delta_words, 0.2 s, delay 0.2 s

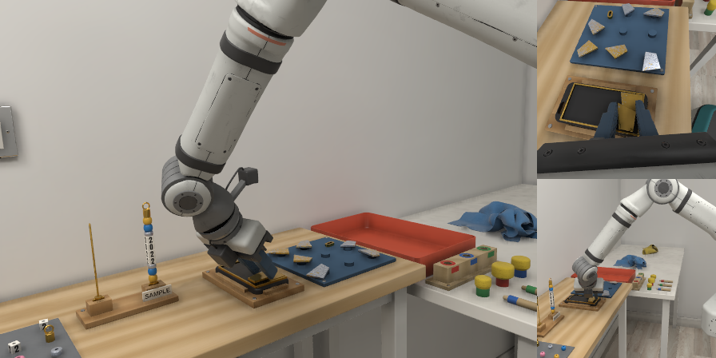R -25 277 742, 42 76 50, 76 0 -65, 26. Camera 320, -1 17 99, 100 5 0

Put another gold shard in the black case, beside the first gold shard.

R right 4 near 5 tipaway 0 close 2
